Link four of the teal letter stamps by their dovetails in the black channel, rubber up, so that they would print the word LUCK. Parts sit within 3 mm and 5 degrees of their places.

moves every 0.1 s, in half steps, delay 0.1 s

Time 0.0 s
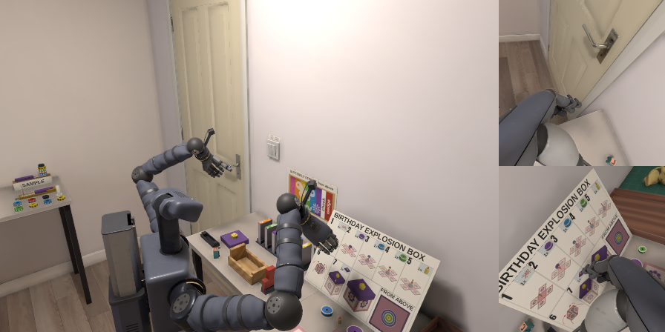C521 R557664509517568572577536448096t515488623i521606624m504606625r487607622l472604602e517664421 L467650630576564507541461417096t515512623i521394624m504394625r487393622l472396602e373650617

hold
R500498500 L500498500
R500494500e500494500 L500494500e500494500
R500486500e500486500 L500486500e500486500
R500480500e500480500 L500480500e500480500
R500474500e500474500 L500474500e500474500
R500468500e500466500 L500468500e499468502
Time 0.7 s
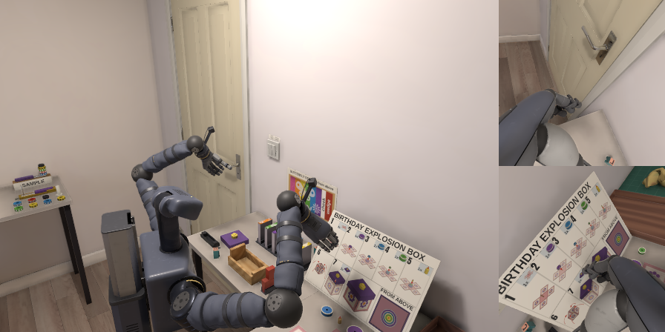C521 R557661509517568572577536448096t515488623i521606624m504606625r487607622l472604602e517662421 L467647630576564507541461417096t515512623i521394624m504394625r487393622l472396602e373647617

R498462499e500462500 L498462499e499462502
R498456499e500458500 L498458499e500458500
R500452500e499456502 L500452500e502454496
R500452500e499456502 L500450500e502454496
R500456500e499458502 L500454500e501456498
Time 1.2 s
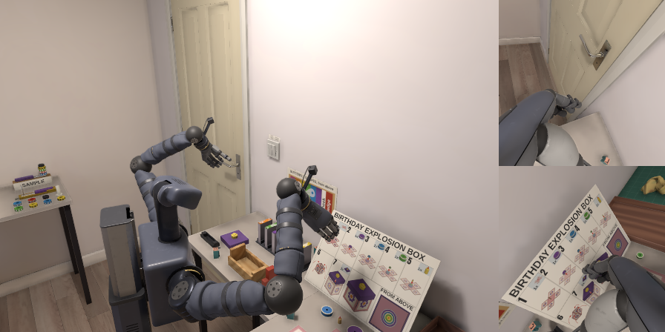C521 R557648509517568572577536448096t515488623i521606624m504606625r487607622l472604602e517648421 L466635630576564507541461417096t515512623i521394624m504394625r487393622l472396602e373634617

R500456500e499458502 L500458500e501458498
R500460500e500462500 L500462500e500462500
R500462500e500462500 L500462500e500462500
R500462500e500462500 L500460500e500460500
R500462500e501462498 L500462500e499460502
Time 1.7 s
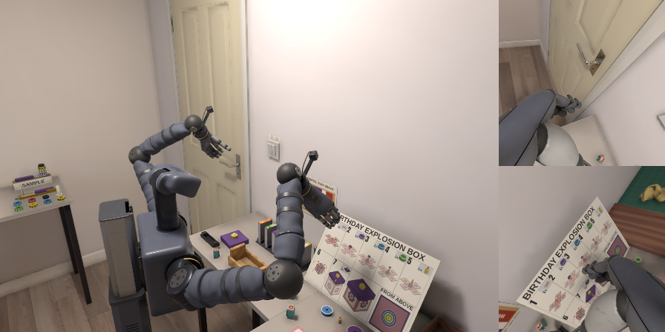C521 R557638509517568572577536448096t515488623i521606624m504606625r487607622l472604602e517640422 L466624630576564507541461417096t515512623i521394624m504394625r487393622l472396602e373625616

R500460500e501460498 L501460498e499460502
R500458500e500458500 L500458500e500458500
R500458500e500458500 L500460500e500460500
R498458499e500458500 L498458499e500460500
R498458499e500458500 L500458500e500460500
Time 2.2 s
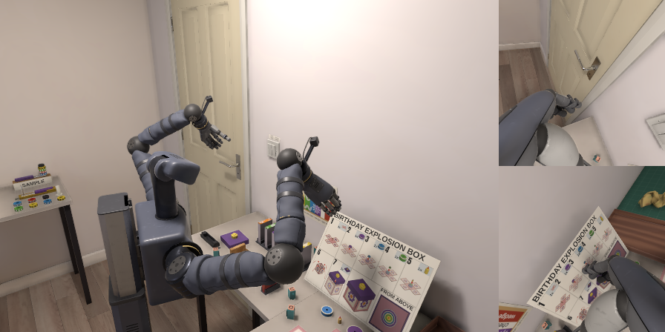C521 R557627509517568572577536448096t515488623i521606624m504606625r487607622l472604602e517628422 L467613630576564507541461417096t515512623i521394624m504394625r487393622l472396602e373614617

R500460500e500460500 L500460500e500460500
R500462500e500460500 L500462500e500460500
R500462500e500460500 L500462500e500460500
R500462500e500460500 L500460500e500460500
R500458500e500460500 L500456500e500460500
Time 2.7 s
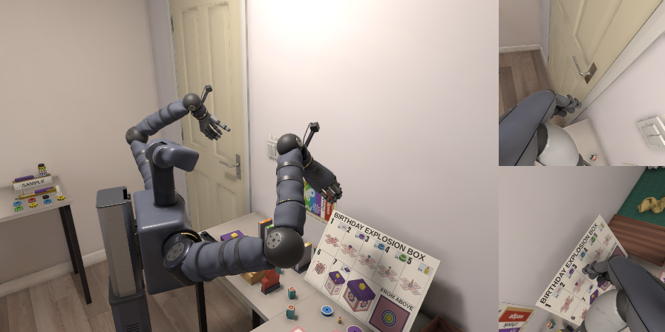C521 R557616509517568572577536448096t515488623i521606624m504606625r487607622l472604602e517617422 L467602630576565507541461417096t515512623i521394624m504394625r487393622l472396602e373603617

R500458500e500460500 L500458500e500460500
R500458500e500460500 L498460499e500460500
R500460500e500460500 L498462499e500460500
R500462500e500460500 L500462500e499460502
R500460500e500460500 L500458500e500458500
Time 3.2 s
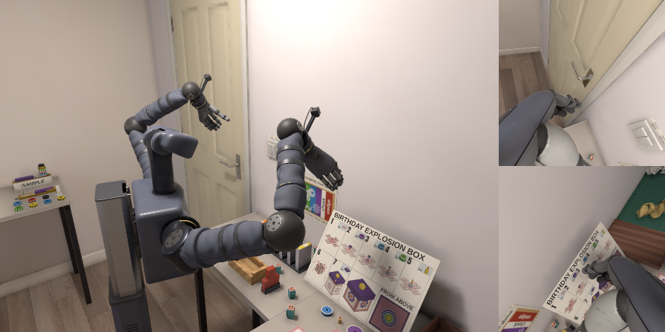C521 R557603510517568572577536448096t515488623i521606624m504606625r487607622l472604602e517604422 L466590630576565507541461417096t515512623i521394624m504394625r487393622l472396602e373589617

R500460500e500460500 L500458500e500460500
R500458500e500460500 L500458500e500460500
R500460500e500460500 L500462500e500460500
R498460499e500460500 L500460500e500460500
R498460499e500460500 L500458500e500460500
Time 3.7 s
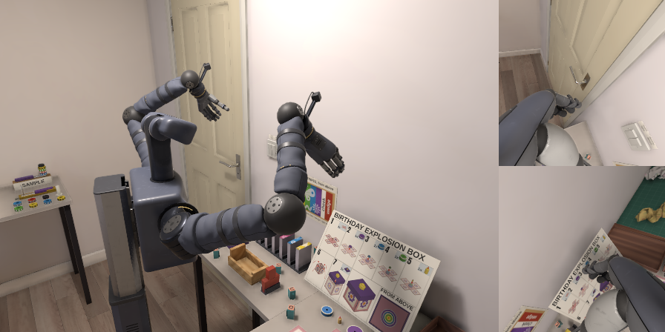C521 R557593510517568572577536448096t515488623i521606624m504606625r487607622l472604602e517595422 L466580630576565507541461417096t515512623i521394624m504394625r487393622l472396602e373580617

R500458500e500460500 L500458500e500460500
R500460500e500460500 L501462498e500460500
R500462500e500460500 L501462498e499462502
R500460500e500460500 L500460500e500460500
R500460500e500460500 L500460500e500460500
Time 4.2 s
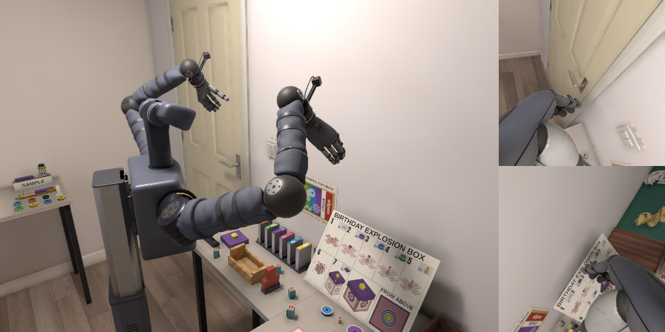C521 R557582510517568572577536448096t515488623i521606624m504606625r487607622l472604602e517584422 L467569630576564507541461417096t515512623i521394624m504394625r487393622l472396602e373569617

R500460500e500460500 L498460499e500460500
R500460500e500460500 L498460499e499460502
R500458500e500458500 L500458500e500460500
R500460500e500460500 L500460500e500460500
R500466500e501462498 L500466500e499462502
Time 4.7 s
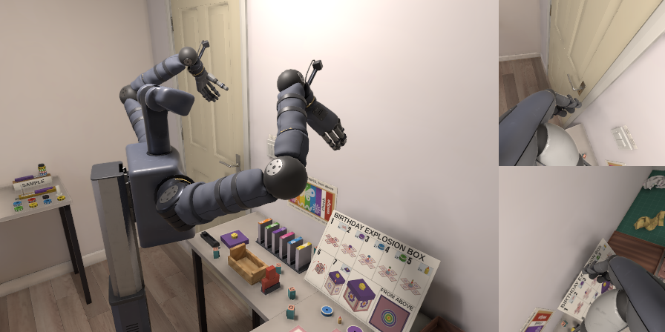C521 R557571510517568572577536448096t515488623i521606624m504606625r487607622l472604602e517573422 L466558630576564507541461417096t515512623i521394624m504394625r487393622l472396602e373558617

R500472500e501466494 L500472500e497466505
R501478498e500474496 L500478500e498474504
R501484498e499484497 L500484500e500484500
R500490500e500492500 L500490500e500492500
hold
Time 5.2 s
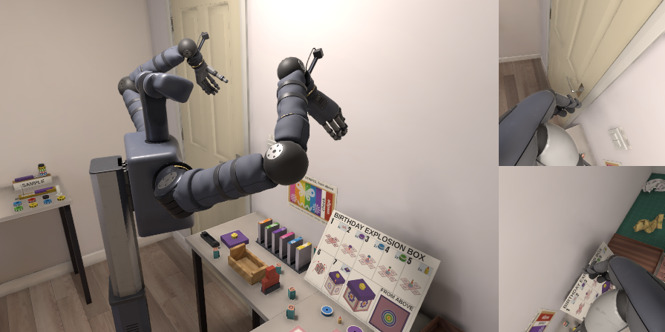C521 R557564509517568572577536448096t515488623i521606624m504606625r487607622l472604602e517565421 L466551630576564507541461417096t515512623i521394624m504394625r487393622l472396602e373551617

hold
hold
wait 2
L504506500496500498500
L516518499487502495500
L528534499476502490500e506514514
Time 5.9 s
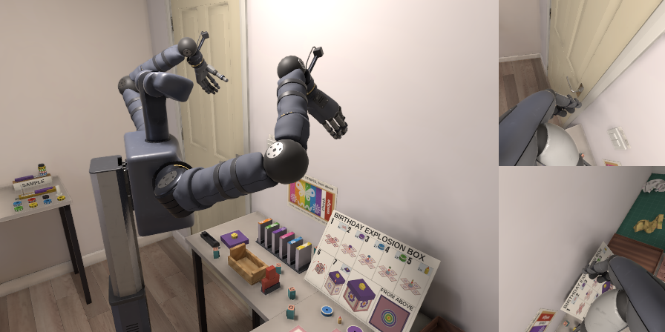C521 R557564509517568572577536448096t515488623i521606624m504606625r487607622l472604602e517564421 L467551630576564507541460418096t515512623i521394624m504394625r487393622l472396602e373550618

L540548496464500486500e504520518
L548560491453500482500e509528527
L556572484439498479500e511538535
L560578475426492477500e514546539
L564582468414486478500e517554541
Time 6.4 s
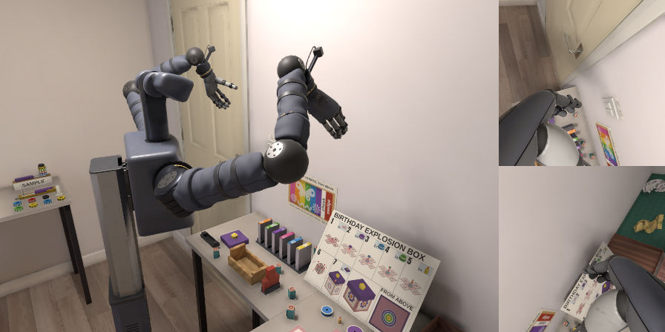C521 R557563509517568572577536448096t515488623i521606624m504606625r487607622l472604602e517564421 L479565627585551484532427440096t515512623i521394624m504394625r487393622l472396602e375557624

L565584462404480482500e519560541
L567582458390474486500e522568541
L565578457379466494500e523574539
L562578462370460503500e524584537
L559578470363454512500e524592533
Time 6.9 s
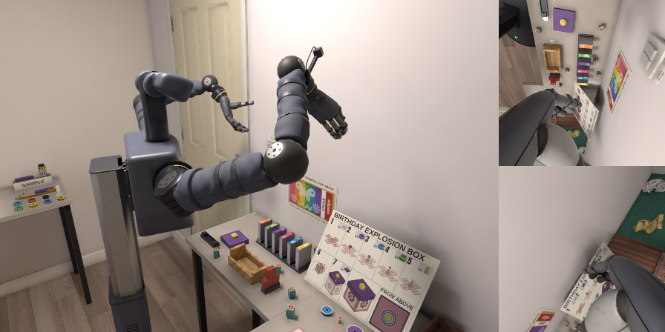C521 R557564510517568572577536448096t515488623i521606624m504606625r487607622l472604602e517565421 L497586616596514475522408533096t515512623i521394624m504394625r487393622l472396602e380574635

L558586476359450524500
L555596481357450536500
L549610485357450545500
L541626483360448553500
L531640475365450561500e523588499
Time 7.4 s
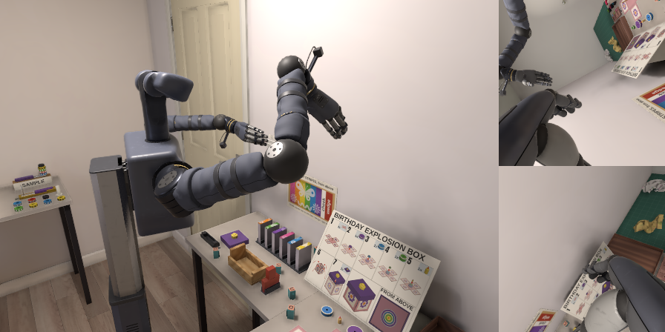C521 R557564510517568572577536448096t515488623i521606624m504606625r487607622l472604602e517564421 L512611611596526503493514599096t515512623i521394624m504394625r487393622l472396602e387599641

L518650462371454566500
L504656448381458569500
L488656435392460570500
L476646425403464569500
L466630417416470567500
